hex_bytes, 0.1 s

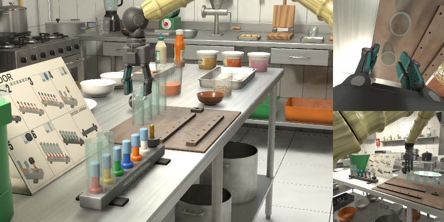R -98 376 1815, 1 100 0, 94 -1 -33, 55. Base. Camera 1388, 0 24 97, 100 1 0

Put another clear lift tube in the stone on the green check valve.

7FF7FF83280E7FE800820800800800
